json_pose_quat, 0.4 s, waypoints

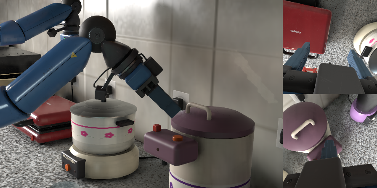R 541 -513 310, 59 -39 -71, -55 -84 0, 0. L 683 215 293, 0 0 -100, 0 -100 0, 94. Camera -18 -1137 529, 59 78 -22, 80 -60 2
{"right": {"position": [0.541, -0.513, 0.310], "rotation": [0.110, 0.885, -0.264, 0.368], "gripper": 0.000}, "left": {"position": [0.683, 0.215, 0.293], "rotation": [0.000, -1.000, 0.000, 0.001], "gripper": 0.094}}

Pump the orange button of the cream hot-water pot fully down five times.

{"right": {"position": [0.479, -0.473, 0.349], "rotation": [0.109, 0.885, -0.265, 0.367], "gripper": 0.053}, "left": {"position": [0.683, 0.216, 0.293]}}
